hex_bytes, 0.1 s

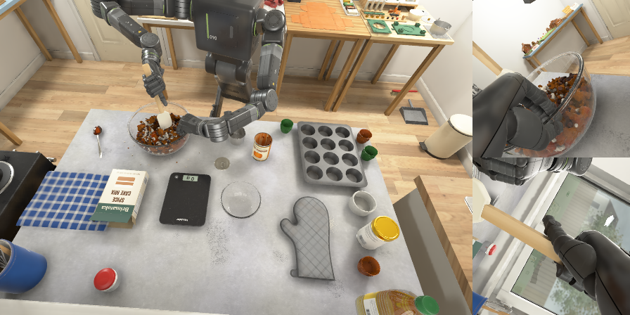R -303 565 636, -50 26 -82, 86 4 -51, 0, tips 64 97 77, 23 43 57, 5 44 53, -13 42 47, -29 39 44. L -174 762 671, -34 91 24, 74 42 -52, 0, tips 17 -39 124, 21 -54 125, 4 -49 125, -12 -46 122, -27 -51 109. Base. Camera 865, 3 82 57, 100 -4 0

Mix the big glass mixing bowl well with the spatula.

8F37B78417B582A90AFFF8008008008008008008008008008008008008008008008077FC7FD800800800FFF800800800800800800800800800800800800800800800800800800
